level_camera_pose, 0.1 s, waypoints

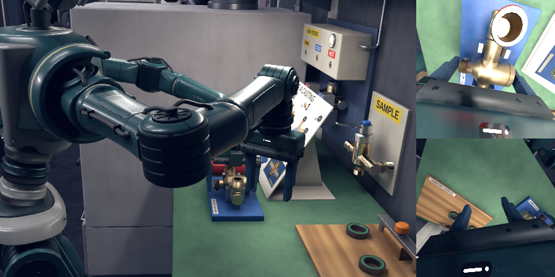R 129 367 755, 1 100 0, -84 0 54, 68. L 79 504 1047, -2 100 1, 100 2 7, 110. Base. Camera 545, 1 33 94, 100 -3 0
R532592439501600500416500554068 L520626512498600501600502507110 B500500500

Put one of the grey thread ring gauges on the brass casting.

R532592439501600502416500554068 L520619512498600500600501507110
